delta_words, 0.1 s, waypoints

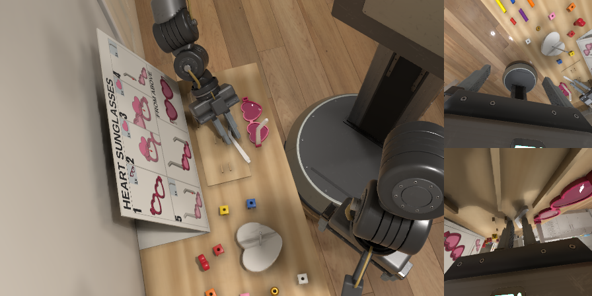R -55 961 451, 40 69 -60, 84 0 55, 18. L 159 713 126, 0 100 0, -75 0 66, 110. Base. Camera 1762, -7 91 40, 100 8 0

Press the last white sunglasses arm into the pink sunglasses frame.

R right 1 away 1 tipaway 0 close 18 L right 0 B501500500
